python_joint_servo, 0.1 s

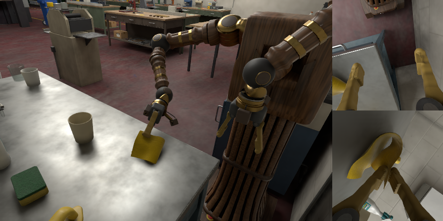R joints 52 70 91 111 -44 28 10, 527 -291 901, 90 32 -29, 16 38 91, 3. L joints 130 -10 37 95 -34 -43 58, 430 -11 965, 0 0 -100, 0 100 0, 100. Torso joints 431. Camera 934 76 1335, -70 -49 -52, -60 80 4
right.servo_j([0.902, 1.224, 1.587, 1.944, -0.772, 0.496, 0.172])
right.gripper.move(0.003)
left.servo_j([2.261, -0.170, 0.643, 1.651, -0.601, -0.747, 1.017])
left.gripper.move(0.100)
torso.move(0.431)

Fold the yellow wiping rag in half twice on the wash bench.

right.servo_j([0.903, 1.210, 1.574, 1.958, -0.497, 0.566, 0.254])
right.gripper.move(0.005)
